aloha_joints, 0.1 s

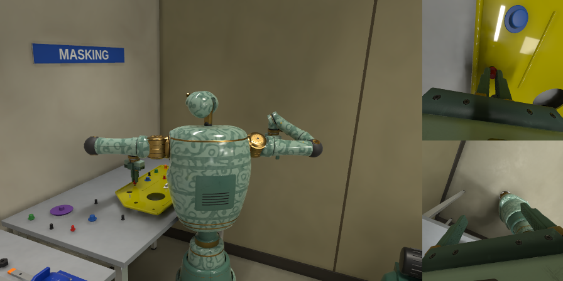R joints 134 100 -105 131 -137 144 -123, 284 -429 242, -1 0 -100, -98 -18 1, 110. L joints 91 76 -99 120 -126 93 -19, 383 358 78, -1 0 -100, -58 -81 1, 12. Torso joints 337. Base. Camera -1403 291 794, 95 -20 -26, -20 -98 3
[1.582, 1.328, -1.723, 2.097, -2.205, 1.629, -0.325, 0.11, 2.343, 1.740, -1.832, 2.288, -2.388, 2.520, -2.154, 1.00, 0.337, 0.000, 0.000, 0.000]

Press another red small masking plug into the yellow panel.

[1.556, 1.324, -1.728, 2.088, -2.213, 1.594, -0.309, 0.00, 2.343, 1.741, -1.832, 2.289, -2.388, 2.520, -2.154, 1.00, 0.337, 0.000, 0.000, 0.000]
